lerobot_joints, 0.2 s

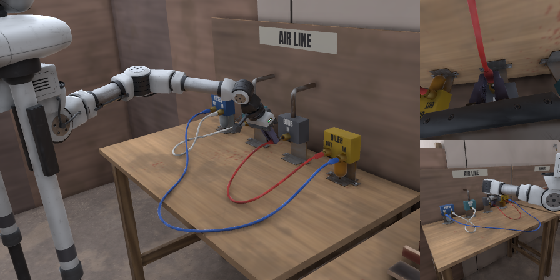R joints -5 96 100 77 103 60 121, 848 -384 113, 43 -25 -87, 34 93 -10, 15. Torso joints 688. Camera -365 -1060 680, 73 58 -37, 60 -80 -8
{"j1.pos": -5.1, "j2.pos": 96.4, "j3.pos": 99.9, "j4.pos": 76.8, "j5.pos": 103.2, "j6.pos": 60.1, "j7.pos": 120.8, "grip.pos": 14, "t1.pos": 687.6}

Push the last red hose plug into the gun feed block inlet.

{"j1.pos": -4.2, "j2.pos": 96.1, "j3.pos": 99.9, "j4.pos": 74.6, "j5.pos": 102.7, "j6.pos": 59.9, "j7.pos": 122.3, "grip.pos": 0, "t1.pos": 687.6}
